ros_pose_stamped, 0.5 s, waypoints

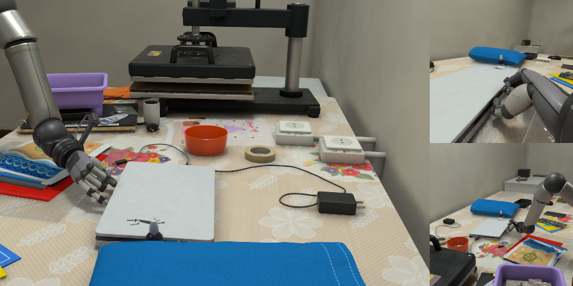R 366 -592 26, 58 -55 -60, -52 -82 24, 0, tips 11 21 92, 17 32 57, 5 37 62, -10 87 102. Camera 5 -1340 430, 59 72 -35, 78 -63 2
pose: {position: {x: 0.3662, y: -0.5918, z: 0.0260}, orientation: {x: 0.871, y: -0.201, z: 0.386, w: 0.227}}
gripper: {position: 0.0004}
thumb: {thumb_x: 0.0114, thumb_y: 0.0213, thumb_z: 0.0918}
index: {index_x: 0.0169, index_y: 0.0318, index_z: 0.0571}
middle: {middle_x: 0.0047, middle_y: 0.0368, middle_z: 0.0623}
ring: {ring_x: -0.0100, ring_y: 0.0873, ring_z: 0.1023}

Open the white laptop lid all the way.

pose: {position: {x: 0.3662, y: -0.5923, z: 0.0284}, orientation: {x: 0.868, y: -0.213, z: 0.395, w: 0.212}}
thumb: {thumb_x: 0.0146, thumb_y: 0.0235, thumb_z: 0.0901}
index: {index_x: 0.0168, index_y: 0.0313, index_z: 0.0576}
middle: {middle_x: 0.0047, middle_y: 0.0367, middle_z: 0.0620}
ring: {ring_x: -0.0110, ring_y: 0.0857, ring_z: 0.1025}
